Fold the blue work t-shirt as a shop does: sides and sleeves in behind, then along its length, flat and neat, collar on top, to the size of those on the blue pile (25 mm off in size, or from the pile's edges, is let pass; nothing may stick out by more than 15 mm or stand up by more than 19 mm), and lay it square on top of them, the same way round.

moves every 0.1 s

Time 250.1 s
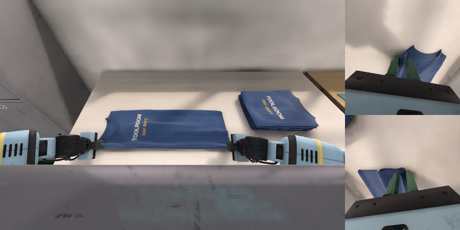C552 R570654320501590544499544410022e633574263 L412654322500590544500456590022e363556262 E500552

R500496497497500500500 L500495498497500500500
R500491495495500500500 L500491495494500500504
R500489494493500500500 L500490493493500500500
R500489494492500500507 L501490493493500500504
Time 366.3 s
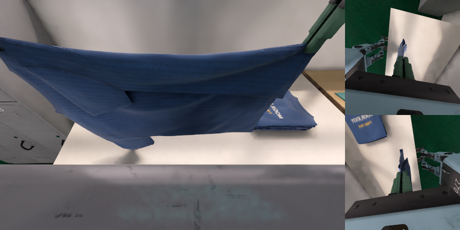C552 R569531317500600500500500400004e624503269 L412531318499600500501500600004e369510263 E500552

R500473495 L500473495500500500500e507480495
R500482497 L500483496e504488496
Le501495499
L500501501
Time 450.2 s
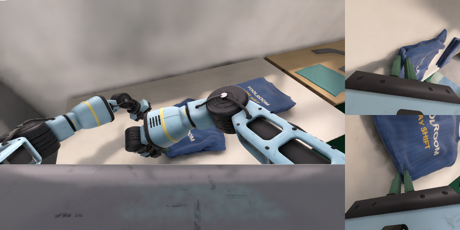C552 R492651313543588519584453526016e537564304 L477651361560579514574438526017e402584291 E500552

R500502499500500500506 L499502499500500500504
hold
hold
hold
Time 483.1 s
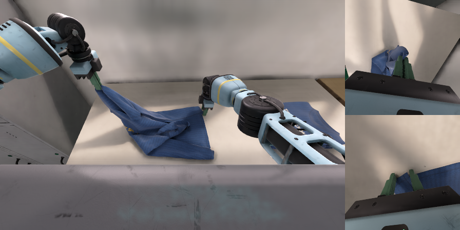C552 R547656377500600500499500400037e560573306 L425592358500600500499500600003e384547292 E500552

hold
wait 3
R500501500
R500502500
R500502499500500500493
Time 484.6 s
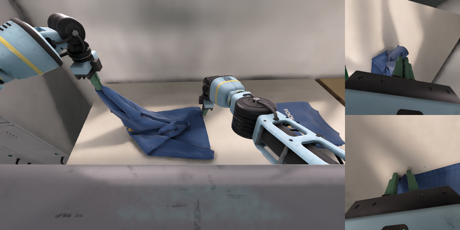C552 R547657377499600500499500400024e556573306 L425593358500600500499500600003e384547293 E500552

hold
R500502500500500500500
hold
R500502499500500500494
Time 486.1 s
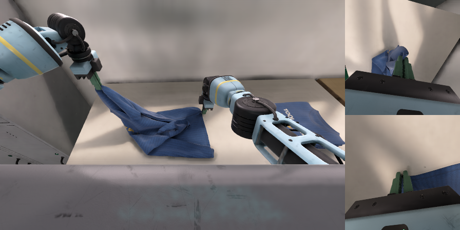C552 R547657377499600500500500400007e555573306 L425592358500600500499500600003e384547293 E500552

hold
hold
hold
hold
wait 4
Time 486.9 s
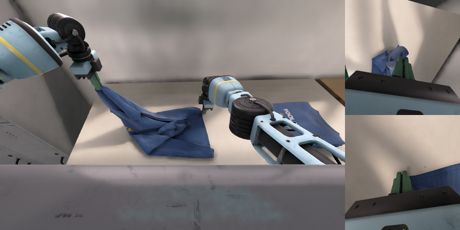C552 R547657377500600500500500400004e554573305 L425592358500600500499500600003e384547293 E500552

R500498501e525497503 L500499501
R501493500501500500500e545493505 L501498501
R502488499 L502497501
R501485498502500501500 L502496500500501500500
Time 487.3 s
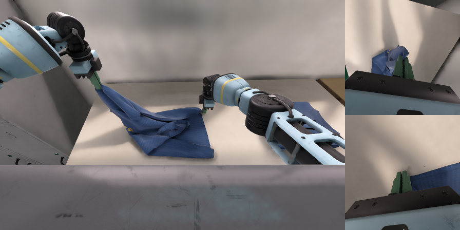C552 R547654376500600501500501400004e567571306 L425591358500600500499500600003e384547292 E500552

R501483497 L501497500
R501479497502500500500 L501497500
R501476498 L502495501
R503476497502500500500 L502495501
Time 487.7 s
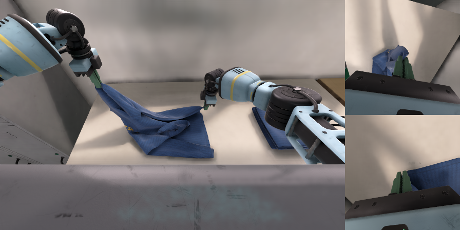C552 R548645376500600504500504400004e579565307 L426590359500600500500500600003e385546293 E500552

R505471497 L502491502501500500500
R508466496 L502487502
R510464496501501500500 L502484502502500500500
R510465496 L502485502
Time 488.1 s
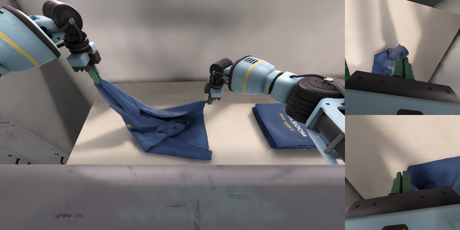C552 R551631374500600507500507400004e589557306 L427585359500600502500498600003e386544294 E500552

R510465496 L502485502501500500500
R510464497500500500500 L501485503502500500500
R510463497501500501500 L501485503
R510464496501500501500 L501485502501500500500
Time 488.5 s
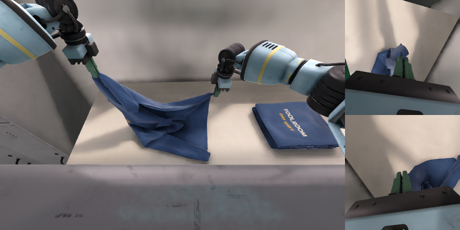C552 R555616373500600508500508400004e597549304 L427578361500600504500496600003e387541294 E500552

R510464496501500500500 L502485502502500500500
R510464496 L502485503
R510464496501500500500 L501485503501501500500
R510464497501500500500 L501484502502501500500
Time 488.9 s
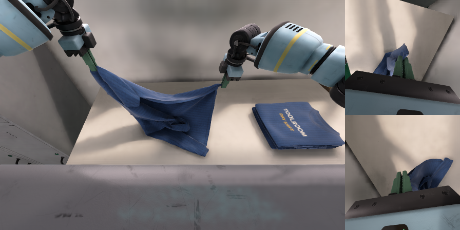C552 R559602371500600510500510400004e603541302 L428572362500600506500494600003e388538295 E500552

R509464497501500500500 L501481502
R507464497502500500500e507480495 L500478502502500500500e502484500
R506464498502500500500 L500477503503500500500e501480498
R506464497502500500500 L500477502503500500500
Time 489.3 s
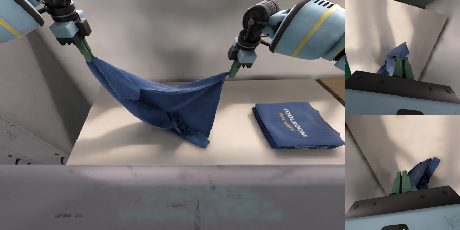C552 R563584370500599513500513401004e606533299 L428562363500600509500491600003e388532295 E500552

R506464497 L500477502502500500500
R507465498501500500500 L500478503502500500500e504484499
R507464498502501500500 L500477503503500500500e503481498
R507464497502501500500 L500477502503500500500e503483498
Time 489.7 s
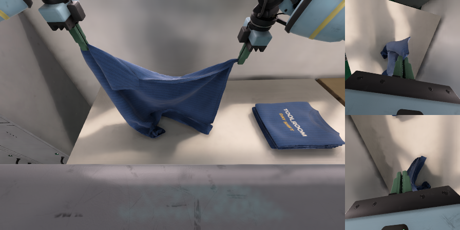C552 R566568369500599515500515401004e608526297 L428552364500599513500487599003e390525294 E500552

R506465497502500500500 L500478502502500500500
R506464498502500500500 L500477502502500500500
R507464498502500500500 L500477503503500500500e505485499
R507464497502500500500 L500477503e505482497
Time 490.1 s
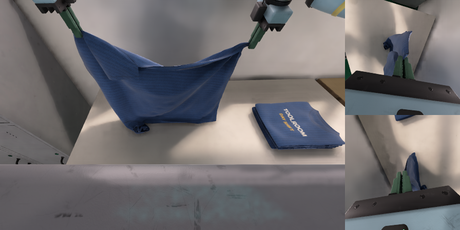C552 R568555368500598518500518402004e608520295 L428544365500599515500485599003e392519294 E500552

R506463497502500500500 L500477502503500500500e506483498
R506464498503500500500 L500476502503500500500
R504464499504500500500 L500472503504500500500
R503466500504500499500 L500472503505500500500
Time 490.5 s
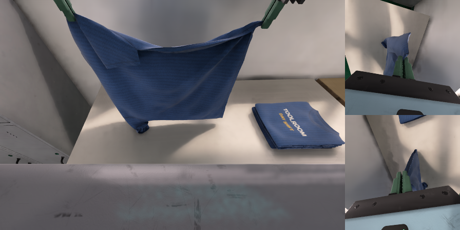C552 R571537367499598522500522402004e607513293 L428532366500598520500480598003e395513294 E500552

R502464501505500499500 L500469502505500501500
R501464501505500500500 L499468502505500501500e508481495
R501465501505501500500 L500469502506500500500e507478493
R502465502505501500500 L500469502506500500500
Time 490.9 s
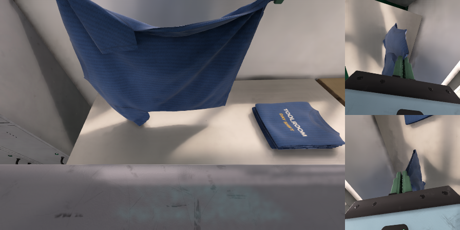C552 R572524367500596528500528404004e603507292 L428520367500596527500473596003e398505292 E500552

R502463501505500500500 L500468502506500500500
R502465501505500500500 L500470503505500500500
R501465501505500500500 L500470503505500500500
R501467501505500500500 L500472502505500500500
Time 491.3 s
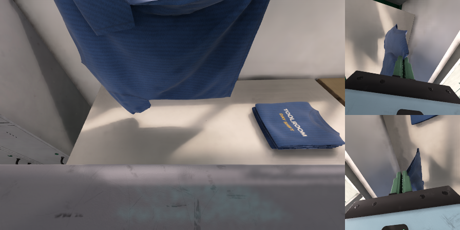C552 R573508368500594535500535406004e598499291 L428507368500594534500466594003e404499290 E500552

R501481500 L499483501
R500494500
L500500501
hold
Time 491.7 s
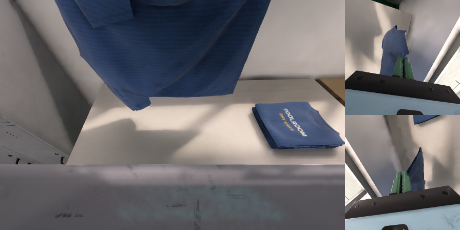C552 R573501368500593537500537407004e595497290 L428501368500593537500463593003e406497290 E500552

hold
hold
hold
hold
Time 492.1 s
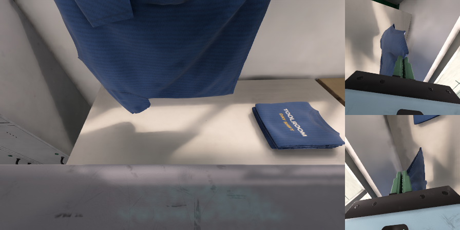C552 R573501368500593538500538407004e595497290 L428500368500593537500463593003e406496290 E500552

hold
hold
hold
hold
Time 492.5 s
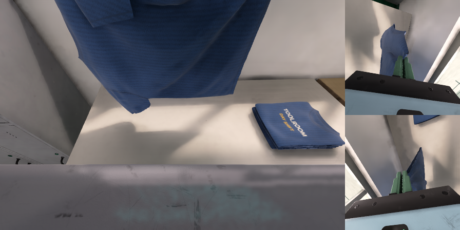C552 R573501368500593538500538407004e595497290 L428501368500593537500463593003e406496290 E500552

B497498500
B488493500
B475485500
B463477500
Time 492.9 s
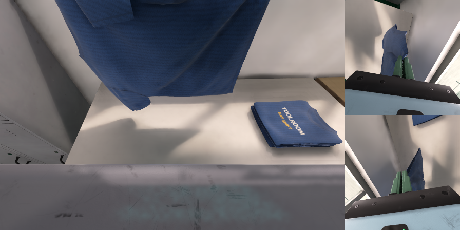C553 R573502368500593537500537407004e596497288 L428502368501593536500464593003e407496288 E500552

B456472500
B454471500
B458473500
R498502504 B467479500
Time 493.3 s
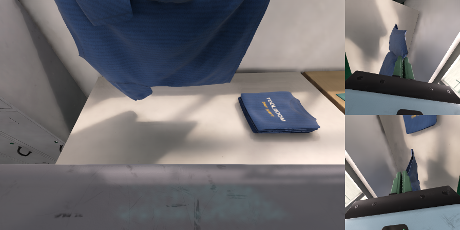C552 R573501368500593538500538407004e595497291 L428500368500593538500462593003e405497291 E500552

B479487500
hold
hold
hold
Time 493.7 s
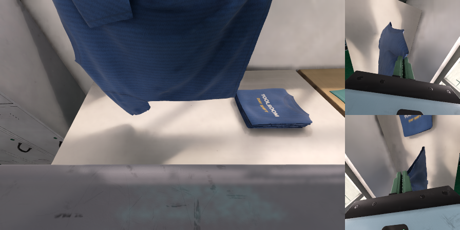C552 R573501368500593538500538407004e595497291 L428500368500593538500462593003e405496290 E500552

hold
hold
hold
hold
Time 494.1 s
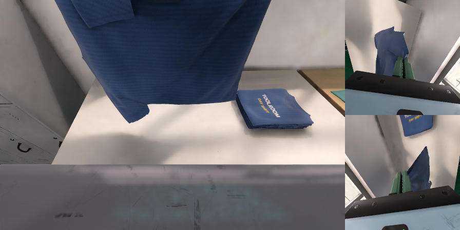C552 R573501368500593538500538407004e595497290 L428500368500593537500463593003e406496290 E500552

hold
hold
hold
L501499499
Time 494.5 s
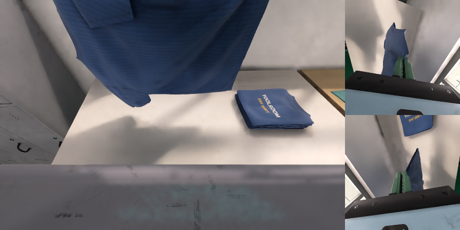C552 R573501368500593537500537407004e595497290 L428501368500593537500463593003e406496290 E500552

R500500499
hold
hold
R500510507499500500500 L499511507
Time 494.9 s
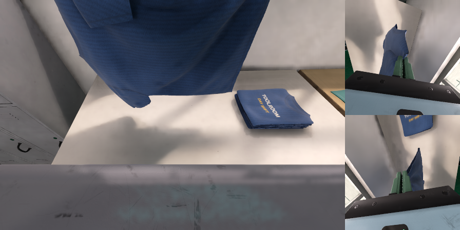C552 R573502368500593538500538407004e595497290 L428501368500593537500463593003e406497290 E500552

R501521514 L499521513499500500500
R500527518498500500500 L499527518498500500500
R500525518 L499525518498500500500
R500524517499500500500 L499525517
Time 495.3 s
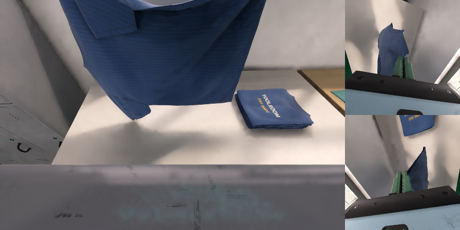C552 R573512375500594535500535406004e594501294 L428511375500594535500465594003e407501293 E500552

R500524516498500500500 L499525516499500500500
R500525516 L499525516498500500500
R500525517499500500500 L499525517498500500500
R500525517498500500500 L500526517
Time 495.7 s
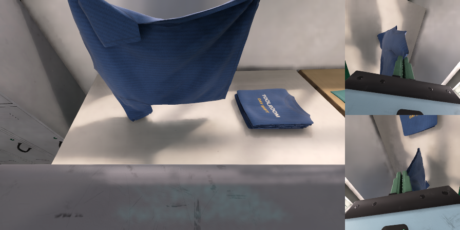C552 R573521381500594533500533406004e591506298 L427521381500595532500468595003e410506298 E500552

R500525517498500500500 L499525517499500501500
R499525516 L498525516498500500500
R500525514499500500500 L499525514498500500500
R501527505498500500500 L500527505
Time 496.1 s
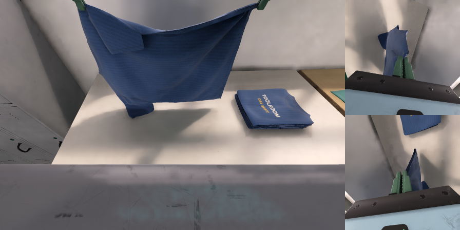C552 R573534389500595530500530405004e585511302 L427533389500596529500471596003e416511302 E500552

R500528494 L499528494499500501500
R500529487499500500500 L498529487499500500500
R500529486 L500529485499500499500
R500530488498500500500 L500530487499500499500
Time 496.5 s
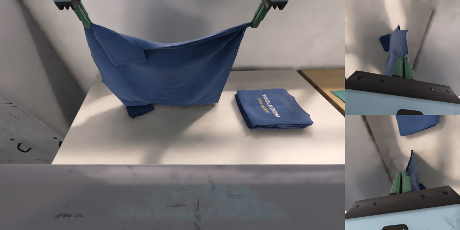C552 R573546385500596528500528404004e597518301 L427546385500596528500472596003e403518300 E500552

R500530488 L499530488498500500500
R500530488 L499530488498500500500
R501530488499500501500 L500529487
R501529487498500501500 L500529487499500500500
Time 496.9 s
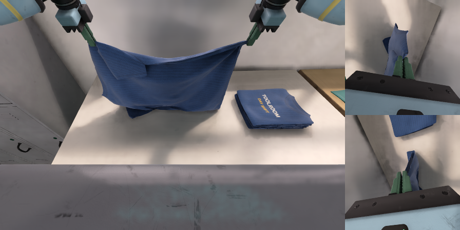C552 R573559380500596527500527404004e606525298 L426559380500596526500474596003e394525297 E500552

R500530488 L500530488498500500500
R500530488498500500500 L500530488
R500530488 L499530488499500500500
R500529488499500500500 L499529488498500500500
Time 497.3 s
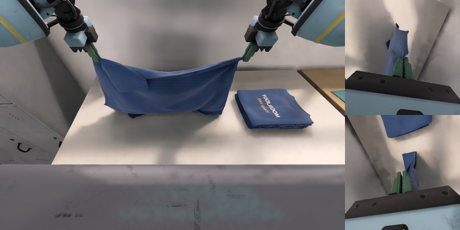C552 R573572374500597524500524403004e612531295 L426572374500597525500475597003e388531294 E500552

R500530488499500500500 L500529488
R500530488498500500500 L500530488499500500500
R500530488e508509495 L499530488499500500500e491509494
R500529488499500500500 L499529488498500500500
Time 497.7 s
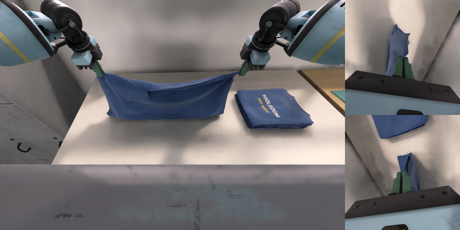C552 R573586369500597522500522403004e616536293 L426585369500597523500477597003e384536292 E500552

R500529487499500500500 L500529486
R501528483 L500528482
R500524478501500500500 L500524479501500500500
R500522476 L500522476
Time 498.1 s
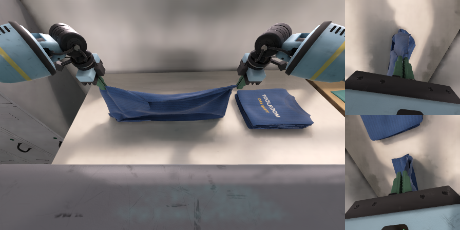C552 R573597362500597522500522403004e621540289 L426597362500598522500478598003e379540288 E500552

R500524475501500500500 L500523475501500500500
R500524476501500500500 L500523476501500500500
R500524477501500500500 L500523477502500500500
R500523477502500501500 L499523476
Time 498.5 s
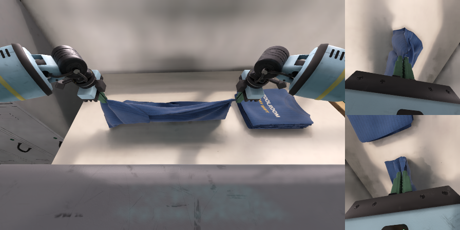C552 R573607352500597524500524403004e626545283 L426607352500597524500476597003e373544282 E500552

R500523476 L500523476501500500500
R501523476501500500500e509506488 L500523476501500500500
R500523476e508505489 L500524476502500500500
R500524476501500500500 L500523477
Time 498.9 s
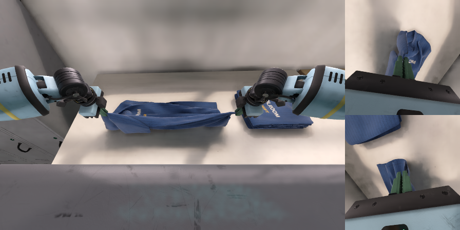C552 R573618341500597526500526403004e630548278 L426618341500596526500474596003e369548276 E500552

R500524476502500500500 L500523476501500500500
R500523476 L500523476501500500500
R500523476501500500500 L500523476502500500500e494506490
R500524476502500500500 L500523476502500500500
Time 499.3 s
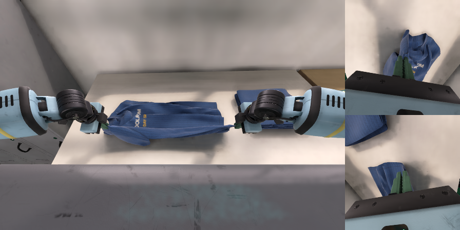C552 R573628331500596528500528404004e633552273 L426628331500596528500472596003e366551271 E500552

R500524476 L500523477502500500500
R501522477502500500500 L500522477
R500523476e503507492 L500523476501500500500
R500524476502500500500e502507493 L500523476502500500500
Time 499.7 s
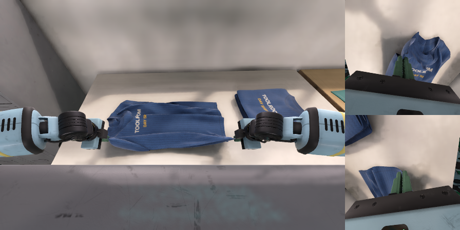C552 R573637321500595531500531405004e635556268 L426636321500595530500470595003e364555266 E500552

R500524477 L499523476
R500524476501500500500 L499523476502500500500
R500523476502500500500e502518486 L500523477
R500523476e503522482 L500524476502500501500
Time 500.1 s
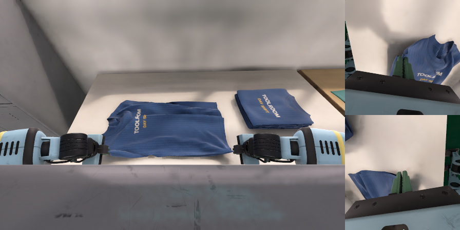C552 R573648310500594533500533406004e636562264 L426648310500594533500467594003e363560263 E500552

R501522478502500500500e502520483 L500521478
R501514486e500512490 L500513486501500500500
L500504496
hold
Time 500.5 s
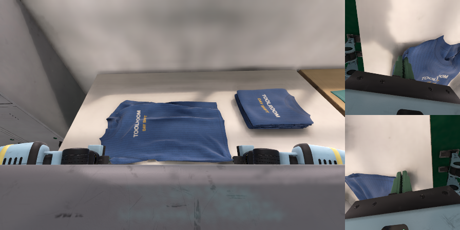C552 R573654304500594535500535406004e637567259 L426653304500594535500465594003e363563261 E500552

hold
hold
hold
R499500500500501500514 L500500500500500500515
